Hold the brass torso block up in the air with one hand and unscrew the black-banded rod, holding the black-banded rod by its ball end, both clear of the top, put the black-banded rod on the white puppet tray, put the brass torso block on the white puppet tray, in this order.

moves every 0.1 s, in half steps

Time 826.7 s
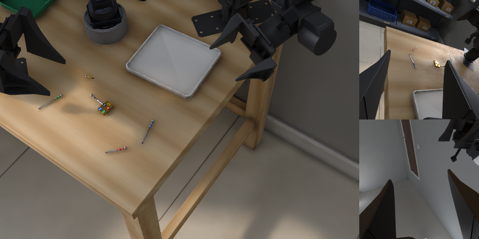C558 R438677387596516477521511597075 L514679395421518442439474575075

hold
R514496487506506500500
R538488469516514501496
R569504456536520511500
R598524449557524525497
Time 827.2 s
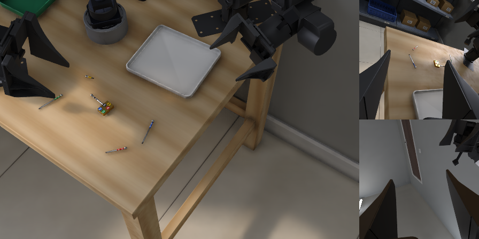C558 R441681387595521478522504598071 L514679395421518442439474575075

R608548458574532546500
R604578480588538569495
R580596511592542591500
R545610540590546614496
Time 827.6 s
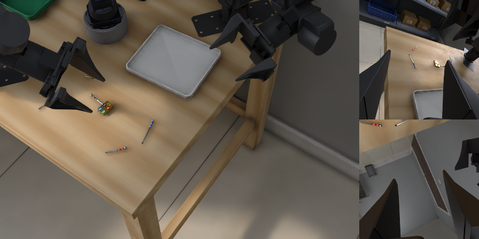C558 R459688383584552484532477592063 L514679395421518442439474575075

R499606562578548627500
R458594573560546636497
R426582576540542635500
R407570571524534626500
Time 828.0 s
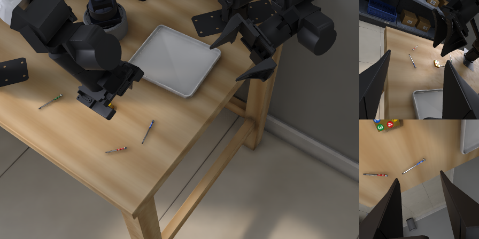C558 R466701390546589497558473577056 L514679395421518442439474575075

R409558561511524605500
R424544547502514580500
R447528531497508553500
R469514514495506532497
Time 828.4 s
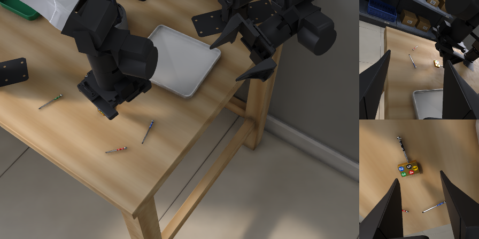C558 R456709399505600501569496572056 L514679395421518442439474575075

R486504504495504517497
R497500497
hold
R503500497497502503500
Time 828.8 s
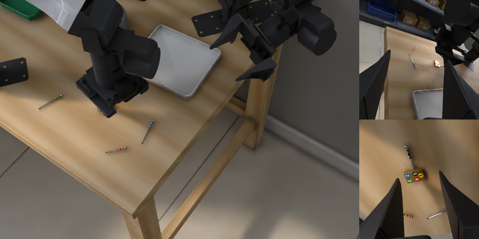C558 R454710400499600500570501571053 L514679395421518442439474575075

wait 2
R508526481498490501500
R509550467496480499497
R509568463496478499500
R506576464
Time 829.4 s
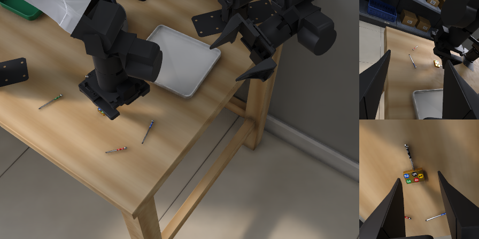C558 R455712398499600499567501574050 L514679395421518442439474575075

R495570474498488501500
R488558484498494506500
hold
hold
